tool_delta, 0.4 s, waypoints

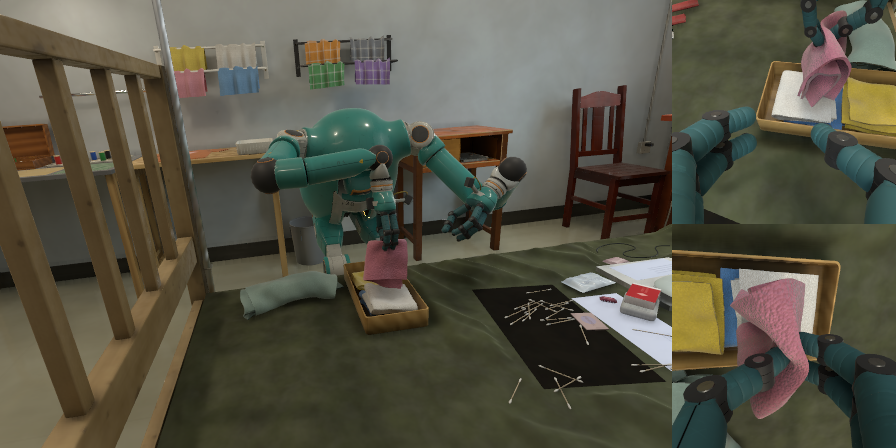R 114 396 967, 4 98 -21, 24 -21 -95, 2, tips 0 -4 144, 12 14 146, -12 15 146. L 292 366 960, -75 61 -27, -28 8 96, 42, tips 0 30 146, 12 -29 147, -12 -29 147. Base. Camera 597, -2 32 95, 100 6 0

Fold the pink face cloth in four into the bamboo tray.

R499512501498500500499t500508496i500493498m500493498 L500500500500500500499t500500500i500500500m500500500 B500500500
